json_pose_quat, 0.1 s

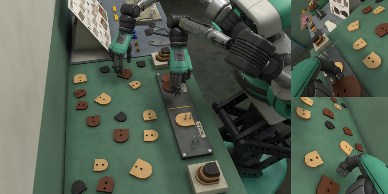R 565 -231 907, 1 1 -100, 65 76 1, 67, tips 15 6 125, 23 88 126, 6 88 126, -10 40 66, -22 39 59. L 427 -19 950, 3 2 -100, -22 -98 -2, 56, tips 14 -9 124, 24 -80 126, 7 -80 126, -10 -41 61, -21 -40 55. Camera 711 658 1624, -18 -68 -71, -96 27 -1
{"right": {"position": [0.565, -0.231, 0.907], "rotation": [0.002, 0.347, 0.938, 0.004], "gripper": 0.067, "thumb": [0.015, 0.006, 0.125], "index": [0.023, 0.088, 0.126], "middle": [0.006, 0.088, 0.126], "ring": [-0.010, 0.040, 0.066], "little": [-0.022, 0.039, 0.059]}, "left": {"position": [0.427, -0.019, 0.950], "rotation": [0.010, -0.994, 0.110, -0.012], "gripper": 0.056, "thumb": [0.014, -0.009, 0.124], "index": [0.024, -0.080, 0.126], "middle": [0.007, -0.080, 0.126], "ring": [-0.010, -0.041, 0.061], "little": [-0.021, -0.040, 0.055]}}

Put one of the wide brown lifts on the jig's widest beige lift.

{"right": {"position": [0.564, -0.230, 0.890], "rotation": [0.005, 0.345, 0.938, 0.006], "ring": [-0.010, 0.040, 0.065], "little": [-0.021, 0.039, 0.058]}, "left": {"position": [0.404, -0.029, 0.939], "rotation": [0.008, -0.999, 0.051, -0.005], "gripper": 0.041, "thumb": [0.016, -0.014, 0.124], "index": [0.024, -0.078, 0.125], "middle": [0.007, -0.077, 0.125], "little": [-0.021, -0.040, 0.054]}}
